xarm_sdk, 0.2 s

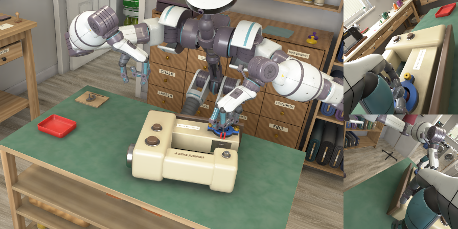R 690 -91 212, 0 0 -100, -27 96 0, 26, tips 21 26 153, 22 90 154, 9 54 93. L 689 283 120, 2 -1 -100, -87 49 -2, 12, tips 25 -35 133, 28 -80 136, 9 -55 79. Base. Camera 1873 537 874, -80 -31 -52, -41 91 8
right.set_servo_cartesian([690.4, -91.0, 212.4, -179.9, 0.2, -164.4])
right.set_gripper_position(186)
right.move_thumb(21.4, 25.9, 152.9)
right.move_index(22.1, 90.3, 154.4)
right.move_middle(8.6, 54.3, 93.0)
left.set_servo_cartesian([689.1, 283.1, 120.5, -179.0, 0.0, -119.2])
left.set_gripper_position(87)
left.move_thumb(24.6, -35.0, 133.1)
left.move_index(28.5, -79.9, 135.6)
left.move_middle(8.5, -55.3, 78.6)
base.move(0.0, 0.0, 0.0)

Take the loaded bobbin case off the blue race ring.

right.set_servo_cartesian([690.3, -90.9, 212.5, -179.9, 0.2, -164.4])
right.set_gripper_position(189)
right.move_thumb(21.4, 25.7, 152.9)
right.move_index(21.8, 89.6, 154.5)
right.move_middle(8.5, 54.3, 93.8)
left.set_servo_cartesian([689.2, 283.1, 126.5, -179.0, 0.0, -119.2])
left.set_gripper_position(0)
left.move_thumb(28.4, -60.0, 121.0)
left.move_index(30.4, -55.1, 121.6)
left.move_middle(8.5, -55.3, 78.5)
